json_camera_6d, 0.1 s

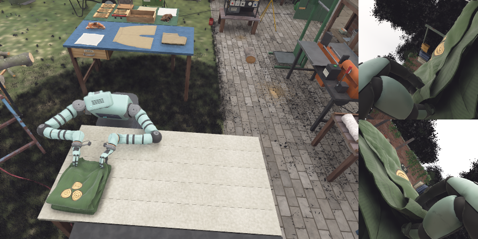R -687 298 1494, -8 100 5, 24 7 -97, 20, tips 12 22 105, 18 55 105, 4 55 105. L -502 312 1490, -7 100 5, 27 -3 96, 19, tips 12 -23 105, 18 -55 105, 3 -55 105. Base. Camera 1372, 4 -68 -73
{"right": {"position": [-0.687, 0.298, 1.494], "rotation": [0.968, 0.060, 0.243, 0.239, 0.072, -0.968], "gripper": 0.020, "thumb": [0.012, 0.022, 0.105], "index": [0.018, 0.055, 0.105], "middle": [0.004, 0.055, 0.105]}, "left": {"position": [-0.502, 0.312, 1.490], "rotation": [-0.961, -0.083, 0.265, 0.268, -0.028, 0.963], "gripper": 0.019, "thumb": [0.012, -0.023, 0.105], "index": [0.018, -0.055, 0.105], "middle": [0.003, -0.055, 0.105]}, "base": [0.000, 0.000, 0.000]}

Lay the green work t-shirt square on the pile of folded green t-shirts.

{"right": {"position": [-0.686, 0.297, 1.494], "rotation": [0.967, 0.062, 0.247, 0.242, 0.078, -0.967], "gripper": 0.026, "thumb": [0.012, 0.020, 0.105], "index": [0.018, 0.059, 0.105], "middle": [0.004, 0.058, 0.105]}, "left": {"position": [-0.502, 0.311, 1.489], "rotation": [-0.961, -0.088, 0.262, 0.266, -0.036, 0.963], "gripper": 0.026, "thumb": [0.012, -0.021, 0.105], "index": [0.018, -0.058, 0.105], "middle": [0.003, -0.058, 0.105]}, "base": [0.000, 0.000, 0.000]}
